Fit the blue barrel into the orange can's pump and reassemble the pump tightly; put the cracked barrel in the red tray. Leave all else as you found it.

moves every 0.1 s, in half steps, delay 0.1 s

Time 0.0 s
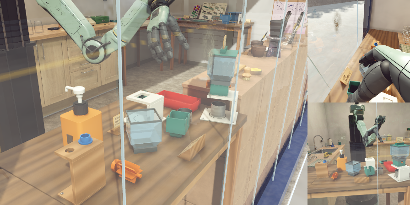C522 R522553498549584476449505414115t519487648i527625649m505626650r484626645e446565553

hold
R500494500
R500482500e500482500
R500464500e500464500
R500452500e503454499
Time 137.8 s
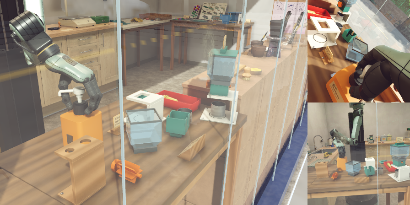C522 R448588458500600500600500491043t520524648i527586650m506587650r484587646e394563532

Ri500495500m500495500r500495500
Rt500504500i500499500m499500500r500495500
Rt501509499i500494499m500498499r500495500
Rt502526493i500485496m500493497
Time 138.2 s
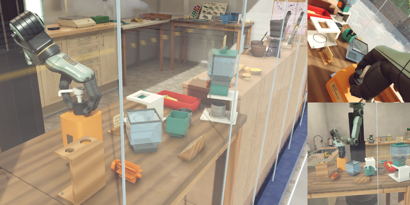C522 R448587458500600500600500491038t519527649i527584650m505585650r484581646e394563532

Rt504541485i500475492m501487496
R500500500500504500500t503534488i500479493m500489496
R502500501500518500500t503531490i499479494m500488497r500498500
R502500501500532500500t503533489i498478494
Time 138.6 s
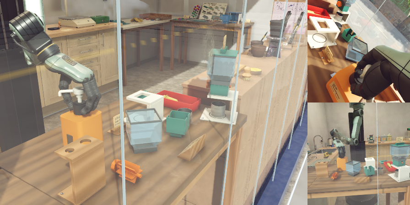C522 R448588458500600500599500488034t519530648i528583650m505584649r484578646e394563532

R502500501500538500500t504535488i498477493m501488497
R503500499500538500500t505540485i499474492m501486496
R501500498500538500500
R501500498500538500500
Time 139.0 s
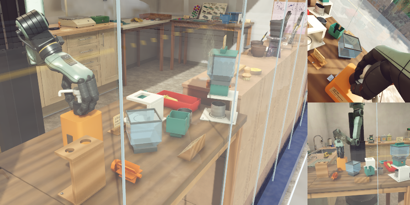C522 R448587458500600501592500461034t519530648i528582650m505583650r484577645e393566538

R500500500499532502500t505542483i499473491m501486495
R500500500497524501500t505544482i498472490m501485495
R501500498500522500500
R501500498500522500500
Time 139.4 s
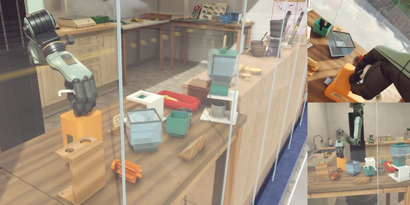C522 R448588458500600500581500441033t519530648i528582650m505583650r484577645e392567544

R501500498500522500500
R501500498500522500500
R501500498500524500500
R501500498500524500500
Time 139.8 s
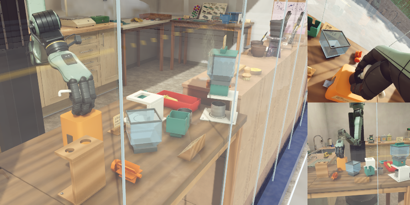C522 R448588458500600500569500428033t519530648i527582650m505583650r484577645e392568547

R499500497500522500500
R499500497500522500500
R500500500499522502500
R498500499499522502500
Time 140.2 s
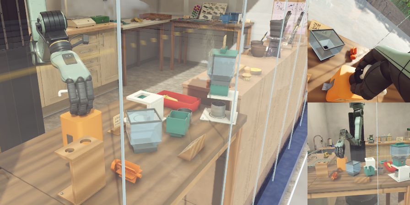C522 R448588458500600500556500417033t519530648i527582650m505583650r484577645e392568549

R499500497500524500500
R499500497500524500500
R498500499500522500500
R497500498500524500500
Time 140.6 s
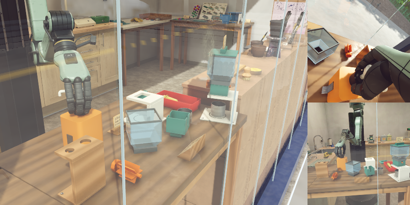C522 R449588458500600500541500409033t517530648i527582650m505583650r484577645e393568550

R498500496500524500500
R497500498500524500500
R497500498502524501500
R497500498502524501500
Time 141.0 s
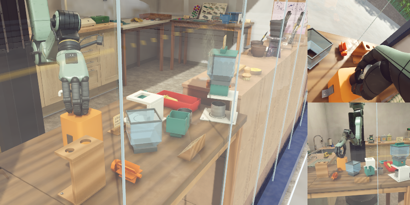C522 R449588458501600500524500403033t516530648i527582650m505584650r484577645e394568551

R497500498500524500500t510544482m501484494
R497500498499524502500
R495500497501526503500
R495500497502526501500
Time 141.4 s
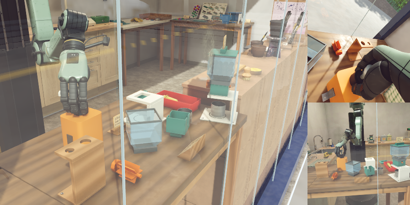C522 R449588458500600499508499400033t515530648i527582650m505584650r484577645e395568550

R495500497500524500500
R494500499500526500500t514544482
R492500498502526501500
R492498498502526501500t518544482m500482493
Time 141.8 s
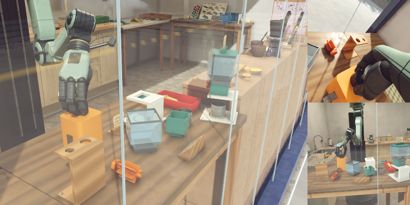C522 R449588458501600499491499400033t510531647i528581650m506585650r484577645e397567549

R491498499502528501500t520544482
R491498499502526501500t522544482
R488498500502522501500t524544482
R488498500502518501500t526545481
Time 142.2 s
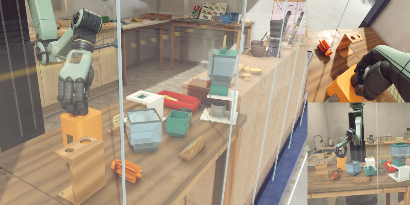C522 R450588458501600499477500403032t507531647i529579650m505585650r484577645e400567547

R497498501500496500500
Rt528545481
Rt529546480
hold
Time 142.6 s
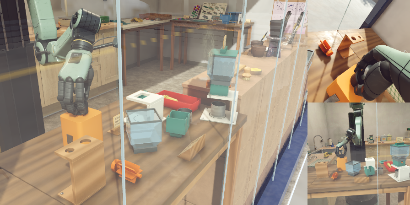C522 R450588458501600499480499402032t509531647i529579650m505585650r484577645e400567548

hold
R500500500500500500500
hold
hold
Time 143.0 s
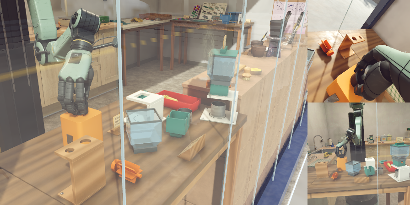C522 R450588458501600499483499402033t510531647i529580650m505585650r484577645e399567548

hold
Rt524545482m501483494
R500500500500508500500t514522495i498488497m500491498
R498498499500510500500t501500500i500500501m500499500
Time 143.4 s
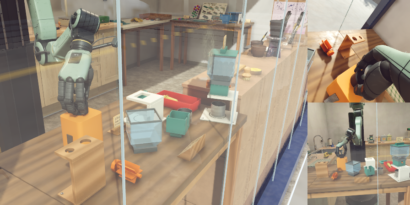C522 R450588458501600499482499402033t510530647i529580650m505585650r484577645e399567548

Rt500499500i500501500m500501500r500501500
hold
Rt502500500i500501500m500501500r500502500
Rt502500500i500502500m500501500r500503500
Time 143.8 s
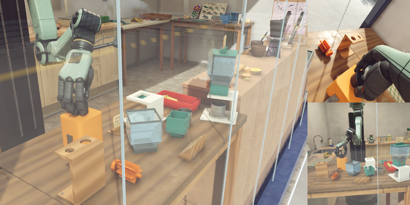C522 R450588458501600499479499402037t508528648i529582650m505587650r484577646e400567548

Rt503496500i499505500m500505500r500506500
R499498502500500500500t507491500i498510499m500508499r500512500
R497482501502498501500t509489500i498513499m500510499r500514500
R493462500502496501500t507493501i499508500m500506500
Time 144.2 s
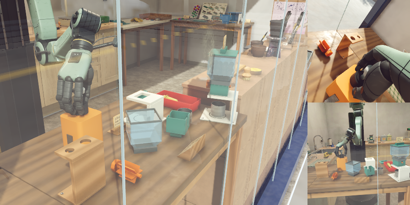C522 R449587458501600499479500402050t513522648i528589650m505593650r484587646e400567548

R487446499502494501500t504498501i500502500m500502500
R478442501501492503500m500499500
R465454507t501502500i500499500m500498500
R457472516m500497500
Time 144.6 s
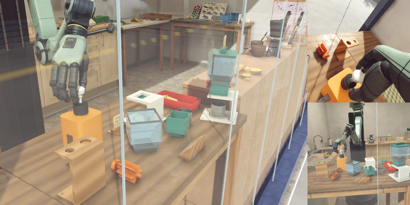C522 R446575458500600500484500401059t519517649i528594650m505596650r484594646e401566545

R458486530
R467494543
R482500545
R494500541
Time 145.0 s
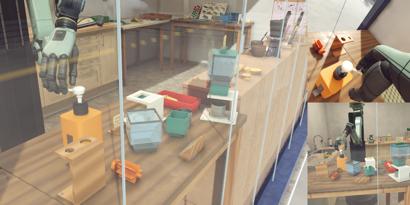C522 R437573465500600500484500401056t519519648i528594650m505594650r484594646e397567549

R502498532
R502492520
R502474504
R502456489
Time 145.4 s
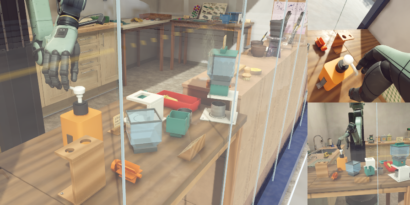C522 R437571471499600500484500401056t519519648i528594650m505594650r484594646e395568553

R510454473495494497500
R521462461487488494500
R532464447479482492500
R537460436475478492500
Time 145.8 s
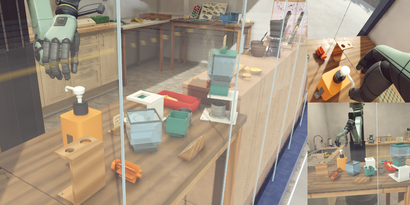C522 R441562464503600493490493401056t519519648i528594650m505594650r484594646e399567547

R541460433473478490500
R542462432471478489500
R541464433473478490500
R537468440476480490500
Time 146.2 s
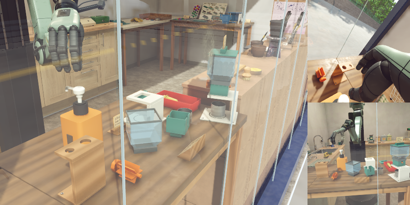C522 R450553449512596475505474403056t519519648i528594650m505594650r484594646e401566543

R525476455480486490500
R518484471485490493500
R508492486
hold
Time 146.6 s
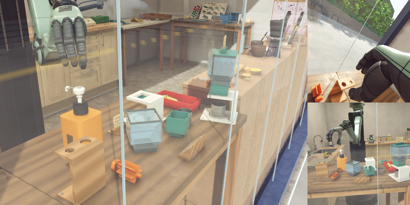C522 R455549440519592466513463408056t519519648i528594650m505594650r484594646e401565540

R500500500
hold
hold
hold
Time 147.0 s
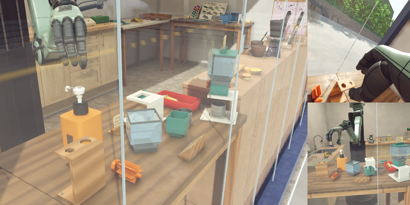C522 R456548439520592465513462408056t519519648i528594650m505594650r484594646e401565540

hold
hold
hold
hold
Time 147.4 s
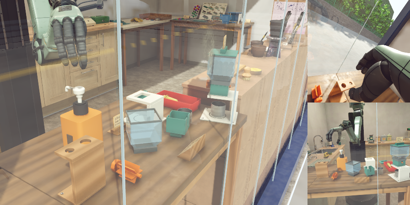C522 R456548439520592465513462408056t519519648i528594650m505594650r484594646e401565540

done
